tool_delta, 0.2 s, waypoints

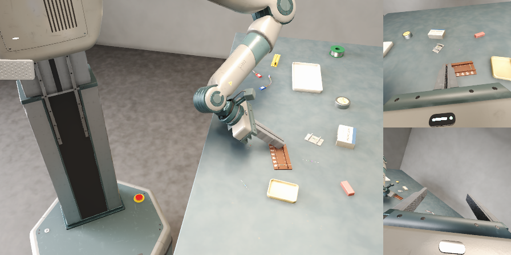R -206 243 351, 99 7 9, 11 -39 -91, 128. L 248 784 813, 79 61 0, 1 0 -100, 4. Camera 806, 0 67 75, 100 1 0

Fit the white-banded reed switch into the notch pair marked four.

R500500500500500500500 L500500500500500500497
